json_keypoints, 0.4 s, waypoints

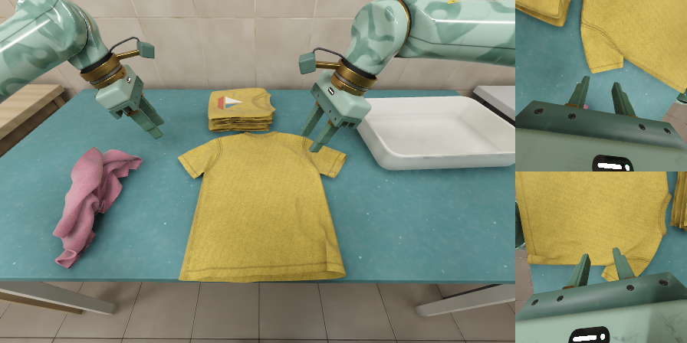R 563 -115 139, -1 32 -95, 97 23 7, 41. L 613 235 135, 8 -31 -95, -97 -26 1, 41. Base. Head 0 49. Camera 225 0 418, 66 0 -75, 0 -100 0
{"right": {"points": [564.5, -153.8, 253.0, 533.4, -122.0, 137.4, 593.0, -108.0, 141.6]}, "left": {"points": [603.7, 272.5, 248.2, 583.2, 226.9, 134.8, 642.5, 242.9, 134.3]}, "base": [0.0, 0.0, 0.000], "head": [-0.001, 0.851]}

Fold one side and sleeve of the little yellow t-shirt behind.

{"right": {"points": [499.8, -58.5, 241.7, 470.0, -48.4, 122.3, 517.7, -15.3, 127.4]}, "left": {"points": [613.7, 253.1, 230.6, 602.0, 209.6, 115.2, 649.5, 248.4, 112.1]}, "head": [-0.002, 0.851]}
